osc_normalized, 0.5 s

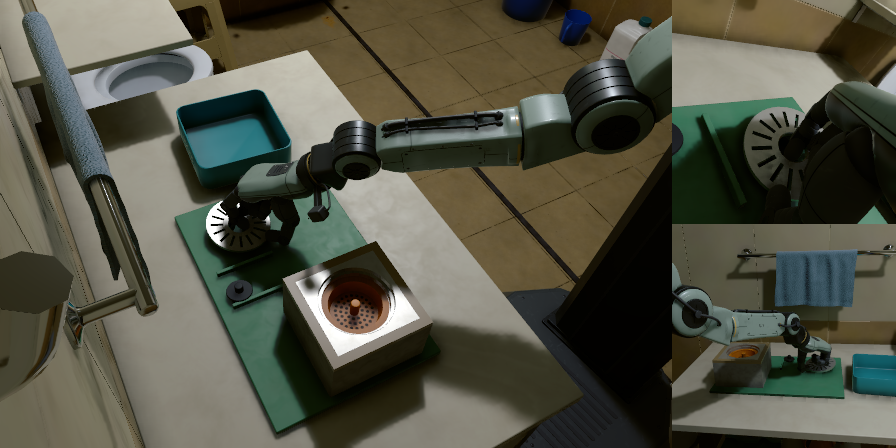R 610 -444 19, 19 0 -98, 51 -85 10, 17, tips 23 30 129, 23 80 131, 8 52 80, -13 49 72. Camera 925 119 856, -41 -47 -78, -80 60 6

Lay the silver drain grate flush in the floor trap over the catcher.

[-0.017, 0.188, 0.390, 0.022, 0.009, -0.067, 0.97, 0.000, 0.000, 0.000, 0.000, 0.000, 0.000, 0.000, 0.007, -0.019, 0.000, 0.012, -0.018]
